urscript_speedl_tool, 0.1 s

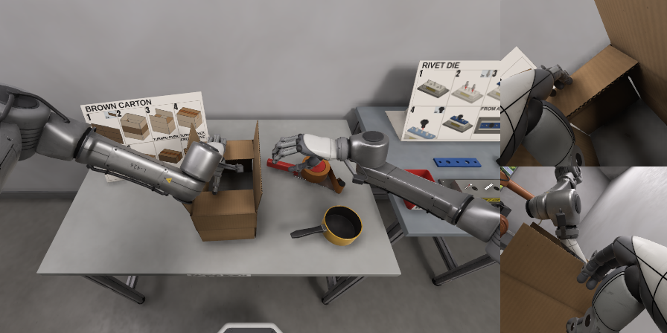R 100 560 450, -64 76 9, -75 -65 11, 49, tips 13 18 134, 25 83 135, 7 83 135, -11 84 132. L -96 636 487, 0 100 7, 0 7 -100, 104, tips 6 40 114, 25 -143 111, 7 -146 111, -12 -141 110. Base. Head 0 52. Camera 1589, 0 79 62, 100 0 0

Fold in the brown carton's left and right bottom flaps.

speedl(in_tool([-0.191, -0.002, 0.008, -0.01, 0.31, -0.36]), a=5) # right
rq_move(113) # right
set_thumb([-0.007, -0.035, 0.000]) # right
set_index([0.000, 0.037, 0.000]) # right
set_middle([0.000, 0.037, 0.000]) # right
set_ring([0.000, 0.033, 0.000]) # right
speedl(in_tool([0.000, 0.000, 0.000, 0.00, 0.00, 0.00]), a=5) # left
rq_move(0) # left
set_thumb([0.000, 0.000, 0.000]) # left
set_index([0.000, 0.000, 0.000]) # left
set_middle([0.001, 0.011, 0.006]) # left
set_ring([0.000, 0.000, 0.000]) # left
set_base([0.000, 0.000, 0.00])
set_head([0.00, 0.00])
